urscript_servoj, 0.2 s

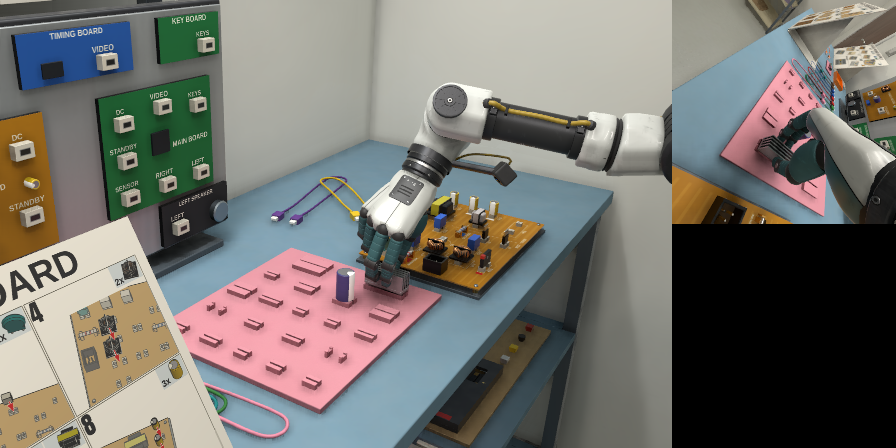R joints 20 19 77 51 -76 -79, 511 -286 41, 20 -8 -98, 36 93 0, 17, tips 15 31 124, 24 63 125, 6 63 125, -9 40 61, -21 39 55. Torso joints 454. Base. Camera 420 589 489, 17 -90 -40, -98 -20 3
servoj([0.3438, 0.3262, 1.3352, 0.8815, -1.3248, -1.3860])
rq_move(211)
set_thumb([0.015, 0.031, 0.124])
set_index([0.024, 0.063, 0.125])
set_middle([0.006, 0.063, 0.125])
set_ring([-0.009, 0.040, 0.061])
set_little([-0.021, 0.039, 0.055])
set_torso([0.454])
set_base([0.000, 0.000, 0.0000])

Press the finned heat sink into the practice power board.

servoj([0.3024, 0.3631, 1.4489, 0.8831, -1.3343, -1.2659])
rq_move(250)
set_thumb([0.017, 0.049, 0.117])
set_index([0.022, 0.054, 0.123])
set_middle([0.006, 0.054, 0.121])
set_ring([-0.010, 0.040, 0.059])
set_little([-0.021, 0.040, 0.053])
set_base([0.000, 0.000, 0.0003])
